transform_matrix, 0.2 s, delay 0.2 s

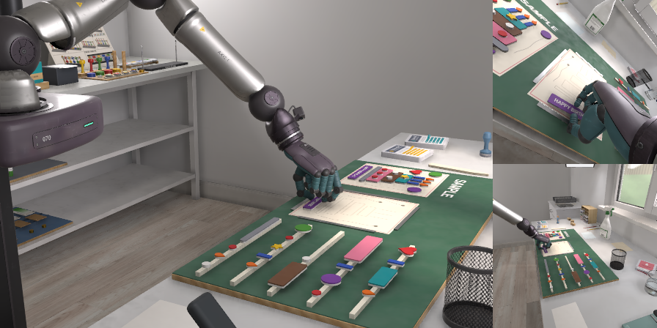R 532 352 763, 0 0 -100, 99 -14 0, 7, tips 16 31 107, 18 61 108, 6 45 64, -10 42 57, -22 41 52. Camera 871 -883 1216, -36 89 -28, 93 37 -1
matrix: 0.139 0.990 0.002 0.532 0.990 -0.139 0.002 0.352 0.003 0.002 -1.000 0.763; gripper: 0.007; thumb: 0.016 0.031 0.107; index: 0.018 0.061 0.108; middle: 0.006 0.045 0.064; ring: -0.010 0.042 0.057; little: -0.022 0.041 0.052

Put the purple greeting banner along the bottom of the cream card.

matrix: 0.140 0.984 -0.106 0.520 0.990 -0.139 0.017 0.354 0.002 -0.107 -0.994 0.772; gripper: 0.015; thumb: 0.017 0.025 0.107; index: 0.017 0.068 0.108; ring: -0.011 0.042 0.057; little: -0.021 0.041 0.052
